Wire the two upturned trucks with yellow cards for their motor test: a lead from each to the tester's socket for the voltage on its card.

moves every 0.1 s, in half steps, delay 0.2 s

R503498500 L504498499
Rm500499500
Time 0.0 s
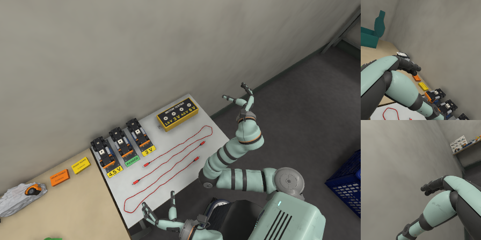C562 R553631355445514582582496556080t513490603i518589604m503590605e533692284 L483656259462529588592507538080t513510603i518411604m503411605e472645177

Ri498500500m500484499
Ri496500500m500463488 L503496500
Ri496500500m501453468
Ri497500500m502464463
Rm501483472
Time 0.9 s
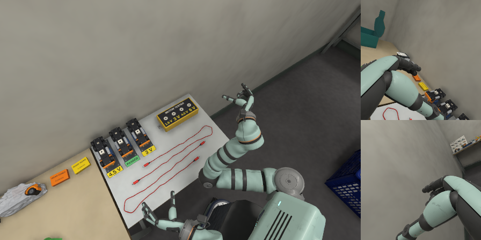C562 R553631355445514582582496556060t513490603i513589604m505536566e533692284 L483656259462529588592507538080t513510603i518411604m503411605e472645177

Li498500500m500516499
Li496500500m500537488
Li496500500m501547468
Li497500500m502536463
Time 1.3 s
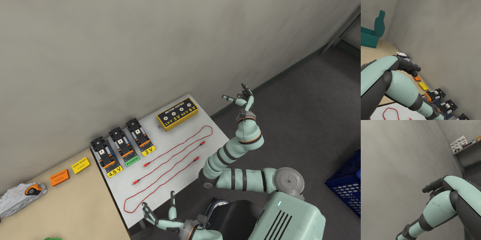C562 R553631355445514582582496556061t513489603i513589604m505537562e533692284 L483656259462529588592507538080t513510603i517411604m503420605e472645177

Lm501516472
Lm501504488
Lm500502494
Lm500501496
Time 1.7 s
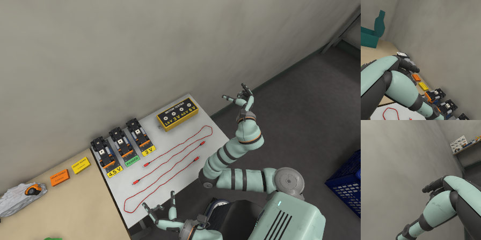C562 R553631355445514582582496556061t513489603i513589604m505537562e533692284 L483656259462529588592507538061t513510603i513411604m505463567e472645177

R504490499t500506501i500495501 L504490499t500494501i500505501m500500497
R504482499t500509500i499490498e499492514 L504482499t500491500i499510498
R504482499t500512495i500488494e502494517 L504482499t500488495i500512494
R503490500t500513489i500487487 Lt500487488i500513486
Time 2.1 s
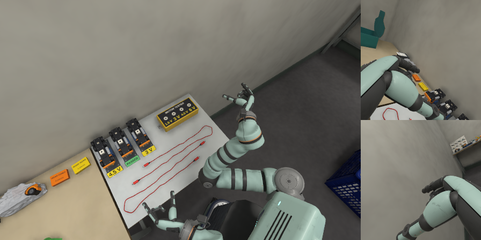C562 R553630355444514582582496557056t513492604i513586605m505537562e533692284 L483654259462529588592507538056t513507604i513414605m505464563e472644177

Rt500511488i500489489 Lt500489488i500511489
Rt500511491i500490493 Lt500490491i500510493
Rt501511495i501490498 Lt501489495i501510498
Rt501509498i501495499 Lt501490498i501505499
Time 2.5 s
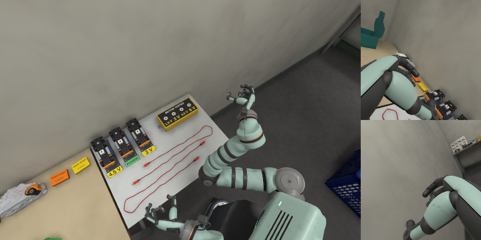C562 R553629355445514582582496556031t513508594i513568593m505537562e533690286 L483653259462529588592507538031t513492593i513432592m505463563e472644177

Rt501505499i501495500 L506496500t501495499i501505500
R506496498 L507494499i500502500
hold
R504496499t500501500 Lt500499500
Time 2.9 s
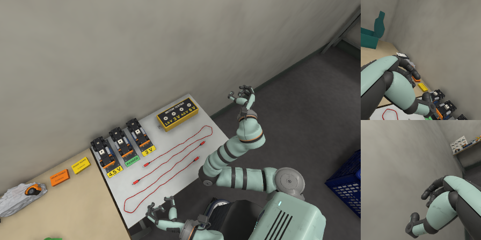C562 R553629355445514582582496556018t514518591i514561592m505537562e533690286 L483653259462529588592507538018t514482590i514439591m505463563e472643177

R503496500t499499500i500498499 Lt499501500i500502500
Rt500501500i499500500 Lt500497499i501506498m500500498
Ri500501500 L506496500t500499500i500500501m501500500
R506488498i500501500 L507486499i500498500m500500501e503490497
R507472496501500502500e510482499 L506472498501500502500m500500501e511468491
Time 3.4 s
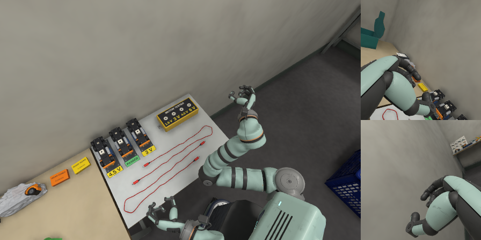C562 R553628355445514582582496556017t514518591i514559591m505537562e533690286 L483653259462529588592507538016t514482590i514442591m505463562e473643177

R509456495e519472497 L507456496i500499500e517454485
R510448496e521462497 L510446496e518448484
R507446499e520460498 L507446496e517450485
R503452500e520464498 L503452500e514456488
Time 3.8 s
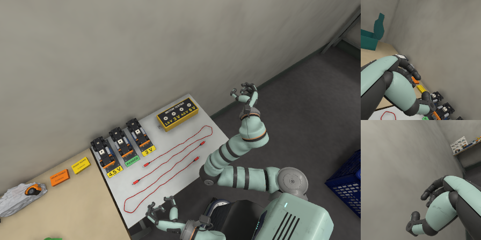C562 R554623354445513582582496556016t514519590i514559591m505537562e534685285 L484647259462528588592507538016t514480590i514441591m505463563e475635175

R498458501e521470497 L501458502e512460489
R499460501e521470497 L500460500e512462489
R500458500e520468498 L500458500e512460489
R501460499e519470497 L503460500e512462492
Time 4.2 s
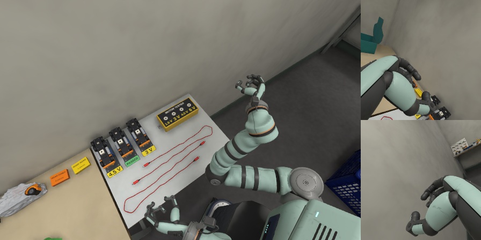C562 R555612354445513582583496556016t514519590i514559591m505537562e539675285 L484636258462528588592507538016t514481590i514441591m505463563e479624172

R501464501e519472497 L503464500e510464494
R500464503e519472497 L501464501e510464494
R499470501e519476497 L500468503e509466495
R499482501e519488497 L499482501e506474498
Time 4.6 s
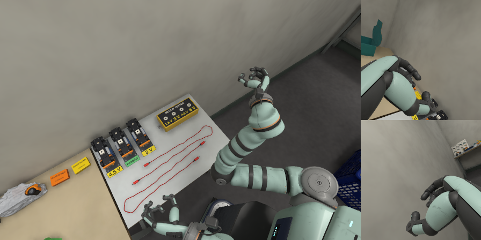C562 R555603354445513582583496556016t514519590i514559591m505537562e543668284 L484627258462528588592507538016t514481590i514441591m505463563e482614169

R499494501499500499500e513498499 L500496500499500499500
hold
hold
hold
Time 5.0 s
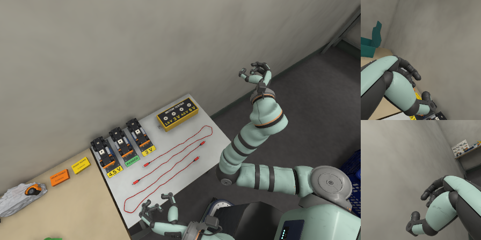C562 R554599355445514582583496556016t514519590i514559591m505537562e546664283 L484624259462529588592507538016t514481590i514441591m505463563e483608169

hold
B501501500
L504494499 B507505500
B516513501
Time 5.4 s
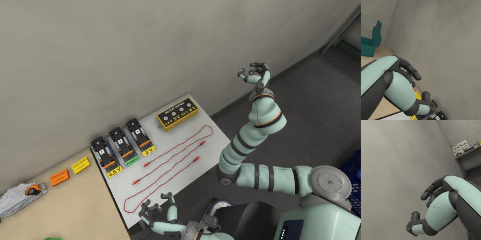C562 R553600355445514582583496556016t514519590i514559591m505537562e546664283 L483624259462529588592507538016t514481590i514441591m505463563e483608169

R492498499 B526521502
B535528503
B542533503
B546536503
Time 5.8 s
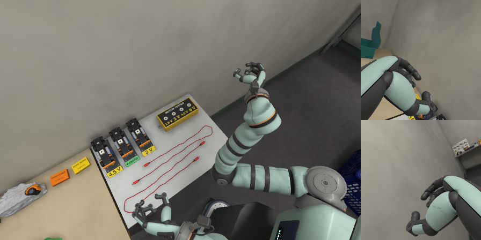C562 R547599355444514582582497557016t514519590i514559591m505537562e538664282 L477623258462529588592507538016t514481590i514441591m505463563e475609167

B547537503
B547537504
B544535503
B539531503
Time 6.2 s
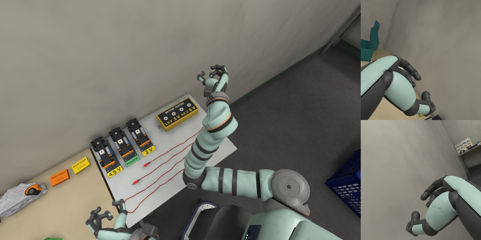C562 R517600351444515581582496557016t514519590i514559591m505537562e512664279 L448624254461529587592506539016t514481590i514441591m505463563e450609164

B532525502
B524519502
B513511501
hold
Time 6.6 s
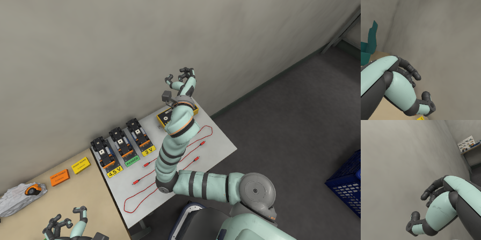C562 R493599347443514581581495558016t514519590i514559591m505537562e489664276 L425624250460529587592506540016t514481590i514441591m505463563e429608160

hold
hold
hold
hold
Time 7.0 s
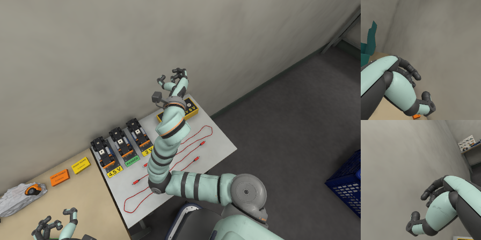C562 R490599347443514581581496558016t514519590i514559591m505537562e484664275 L422624249460529587592507540016t514481590i514441591m505463563e424608160

hold
hold
hold
hold
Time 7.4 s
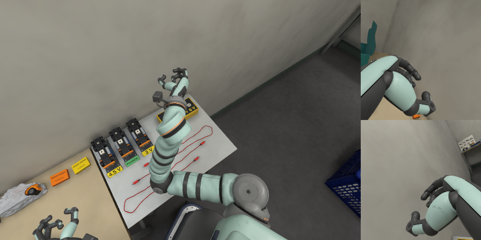C562 R489600347443514581581496558016t514519590i514559591m505537562e484664275 L422624250460529587592506540016t514481590i514441591m505463563e424609159

hold
hold
R505496503503504500500
R514494507505510503500
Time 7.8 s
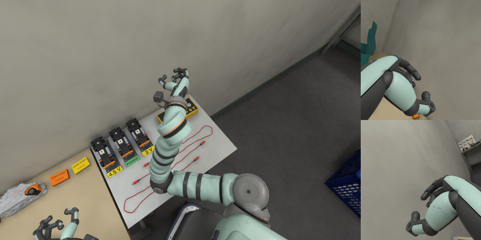C562 R490599347443514581581496558016t514519590i514559591m505537562e484664275 L422624249460529587592507540016t514481590i514441591m505463563e424608159

R525492511511516507500e511520517
R536486514519524507500e518530524
R541480515529528510500e523538533
R542474512537530510500e531546539
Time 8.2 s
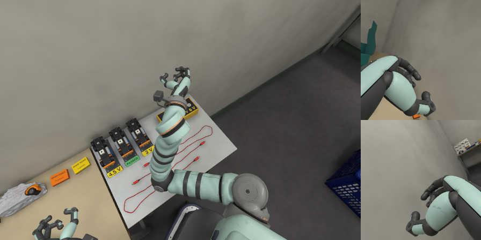C562 R493599349448509585585495552016t514519590i514559591m505537562e486666278 L422624249460529587592507540016t514481590i514441591m505463563e424608159

R535468504546528508500e540550545
R526462494558524506500e550556547
R511462483567516501500e560562549
R490466472574504492500e572564551
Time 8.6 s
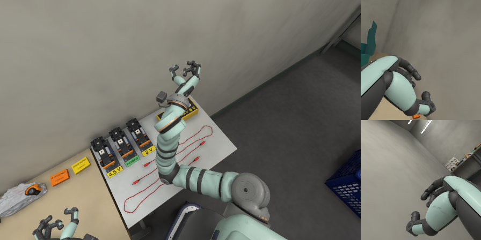C562 R502592351469481593595490530016t514519590i514559591m505537562e492675286 L422624250460529587592507540016t514481590i514441591m505463563e424608159

R462476461577490482500e584564550
R434496453576474472500e594560549
R408522450570458459500e604556546
R389558450557446447500e613550541
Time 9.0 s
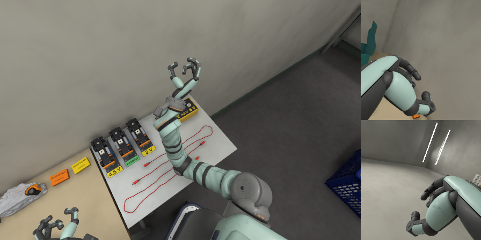C562 R499584345469437571595473516016t514519590i514559591m505537562e507689296 L422624250460529587592507540016t514481590i514441591m505463563e424608159

R380596455542436435500e620542537
R381636462523430425500e624532532
R393672470503430416500e624522526
R415700477485436411500e623510522
